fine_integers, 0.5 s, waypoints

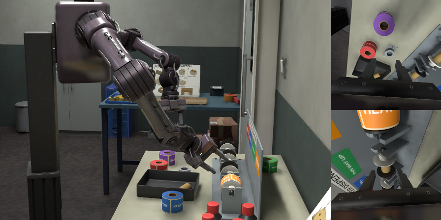R 484 -234 108, 78 20 -60, -63 23 -74, 52. L 404 71 165, 0 -34 -94, 100 0 1, 48. Base. Camera -69 -1638 614, 24 95 -20, 97 -25 0
48371,-23367,10846,-14851,17040,-5146,5248,40408,7132,16459,20347,20221,-3526,4843,0,0,0

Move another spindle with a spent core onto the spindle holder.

52766,-22191,7548,-14847,17038,-5139,5248,40448,7138,16450,20348,20219,-3531,4843,0,11,0
